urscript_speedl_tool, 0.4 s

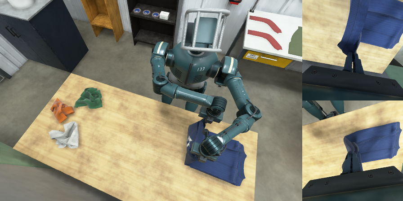R 291 828 300, 0 100 -1, 93 0 -36, 2. L 221 823 107, -3 100 -6, 93 1 -36, 5. Base. Camera 1936, -2 88 47, 100 3 0

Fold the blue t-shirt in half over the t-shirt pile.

speedl(in_tool([0.000, 0.000, -0.001, 0.00, 0.00, 0.00]), a=5) # right
rq_move(255) # right
speedl(in_tool([0.000, 0.000, 0.000, 0.00, 0.00, 0.00]), a=5) # left
rq_move(239) # left
set_base([0.004, 0.142, 0.001])
